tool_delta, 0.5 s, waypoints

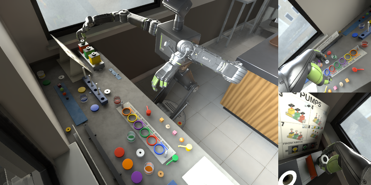R -517 813 1410, -3 100 1, -97 -3 22, 18, tips 16 30 125, 25 63 126, 6 64 125, -10 43 56, -22 42 51. L 119 614 629, 1 100 0, 83 -1 55, 58, tips 15 -11 124, 24 -83 125, 7 -83 125, -10 -40 66, -22 -39 60. Base. Camera 962, 0 73 68, 100 -1 0

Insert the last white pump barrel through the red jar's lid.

R500500500500500500529t499485500i499517500m500516501r500497503l501497503 L500500500500500500501t500499500i500500500m500501500r500500500l500500500 B500500500
